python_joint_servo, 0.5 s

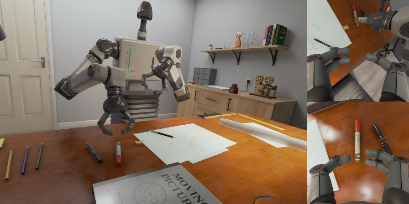R joints 34 40 -16 102 -146 85 -57, 642 -316 804, 48 -5 -88, -23 -97 -7, 29, tips 0 -24 129, 12 23 131, -12 23 130. L joints 48 0 -46 115 40 -96 135, 527 -134 949, 20 -59 -78, -47 -76 46, 32, tips 0 25 130, 12 -24 131, -12 -24 131. Torso joints 191. Camera 1185 -468 1062, -86 46 -22, 46 88 7
right.servo_j([0.588, 0.703, -0.272, 1.787, -2.555, 1.478, -0.986])
right.gripper.move(0.029)
right.move_thumb(0.000, -0.024, 0.129)
right.move_index(0.012, 0.023, 0.131)
right.move_middle(-0.012, 0.023, 0.130)
left.servo_j([0.835, 0.005, -0.802, 2.005, 0.690, -1.682, 2.348])
left.gripper.move(0.032)
left.move_thumb(0.000, 0.025, 0.130)
left.move_index(0.012, -0.024, 0.131)
left.move_middle(-0.012, -0.024, 0.131)
torso.move(0.191)

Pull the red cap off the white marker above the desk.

right.servo_j([0.854, 0.616, -0.417, 1.420, -2.439, 1.687, -1.077])
left.servo_j([0.836, 0.005, -0.802, 2.007, 0.690, -1.683, 2.349])
